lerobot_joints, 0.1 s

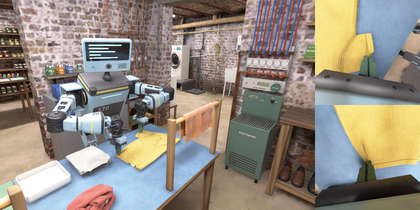R joints 113 39 -95 107 84 -83 -29, 481 -163 837, -2 0 -100, 99 13 -2, 3. L joints 113 36 -96 130 81 -85 11, 358 116 845, -1 0 -100, -99 -12 1, 2. Torso joints 385. Base. Camera 1345 -670 1478, -68 66 -32, 70 72 1
{"right_j1.pos": 112.8, "right_j2.pos": 38.7, "right_j3.pos": -94.8, "right_j4.pos": 106.6, "right_j5.pos": 84.3, "right_j6.pos": -83.4, "right_j7.pos": -29.2, "right_grip.pos": 3, "left_j1.pos": 112.5, "left_j2.pos": 36.1, "left_j3.pos": -96.2, "left_j4.pos": 129.5, "left_j5.pos": 80.7, "left_j6.pos": -85.3, "left_j7.pos": 11.1, "left_grip.pos": 2, "t1.pos": 384.8, "forward.pos": 0.0, "left.pos": 0.0, "turn_left.pos": 0.0}

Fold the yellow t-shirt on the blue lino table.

{"right_j1.pos": 114.2, "right_j2.pos": 37.7, "right_j3.pos": -95.1, "right_j4.pos": 104.6, "right_j5.pos": 87.1, "right_j6.pos": -84.5, "right_j7.pos": -30.4, "right_grip.pos": 0, "left_j1.pos": 114.9, "left_j2.pos": 36.3, "left_j3.pos": -93.4, "left_j4.pos": 127.3, "left_j5.pos": 87.1, "left_j6.pos": -87.3, "left_j7.pos": 8.2, "left_grip.pos": 0, "t1.pos": 386.1, "forward.pos": 0.0, "left.pos": 0.0, "turn_left.pos": 0.0}
